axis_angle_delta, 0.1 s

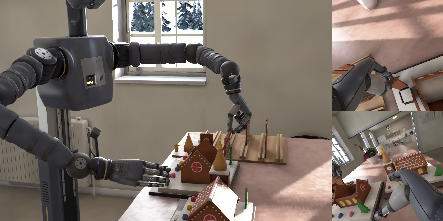R 533 -235 1024, 13 89 -44, 98 -4 20, 96, tips 15 -12 123, 21 106 124, 4 106 125, -13 107 122, -28 104 102. L 618 193 1063, -32 -30 -90, -84 -36 42, 1, tips 15 -36 124, 24 -52 126, 7 -54 124, -10 -43 56, -22 -42 51. Base. Camera 1211 -1238 1480, -51 83 -22, 85 52 -2

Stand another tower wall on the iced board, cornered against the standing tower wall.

right position: 0.0 0.0 0.0; index: 0.0 0.0 0.0; ring: 0.0 0.0 0.0
left position: -0.3 0.0 -0.3; rotation: -0.09 0.34 0.94 3.2; gripper: 0.0; thumb: 0.3 -1.6 -0.6; index: -0.3 1.0 -0.4; middle: -0.1 0.7 -0.4; ring: 0.0 0.0 0.0; little: 0.0 0.0 0.0
base: 0.0 0.0 0.0
